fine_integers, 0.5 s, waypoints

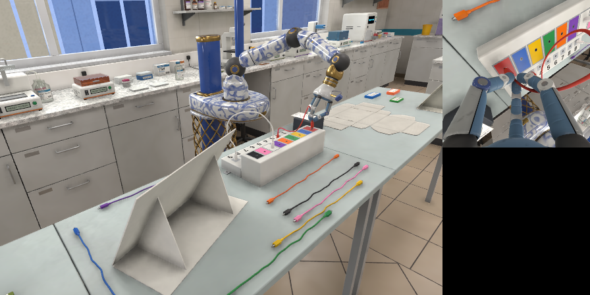R 565 -20 161, -17 -42 -89, -76 -52 38, 4, tips 0 -12 146, 8 5 147, -8 5 147. Base. Camera 1212 -1096 593, -69 58 -42, 66 75 -4
56483,-2005,16080,23987,-11876,530,429,0,-1217,14580,784,506,14722,-759,472,14683,0,0,0

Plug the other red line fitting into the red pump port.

56476,-2083,15118,25169,-12352,48,74,0,-1027,14803,737,383,14651,-617,171,14582,-3,3,1
